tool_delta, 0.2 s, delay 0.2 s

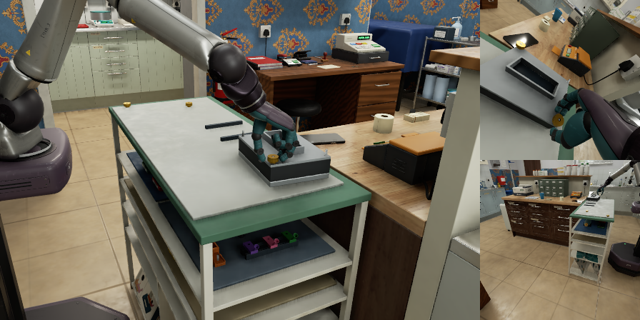R 77 352 844, -2 100 -1, 96 2 29, 31, tips 15 24 124, 24 70 126, 7 70 125, -10 40 66, -21 39 60. Base. Camera 1294, 1 40 92, 100 -2 0

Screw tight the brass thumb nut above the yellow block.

R498501499498499391501t499501499i501500500m500501500r500500500l500500499 B500500500
